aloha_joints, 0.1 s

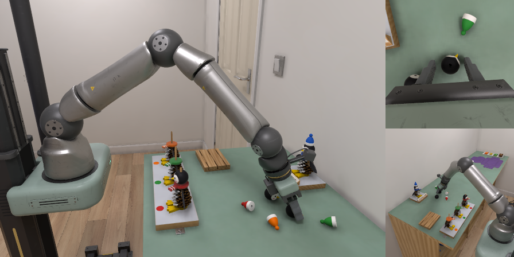R joints 7 51 -25 86 55 29 123, 681 -243 27, 43 -5 -90, -12 -99 0, 60. Torso joints 481. Base. Camera 303 -783 485, 16 92 -35, 99 -17 0
[0.121, 0.891, -0.428, 1.510, 0.966, 0.512, 2.143, 0.54, 0.481, 0.000, 0.000, 0.000]

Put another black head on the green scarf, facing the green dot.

[0.130, 0.903, -0.414, 1.509, 0.977, 0.496, 2.127, 0.54, 0.481, 0.000, 0.000, 0.000]
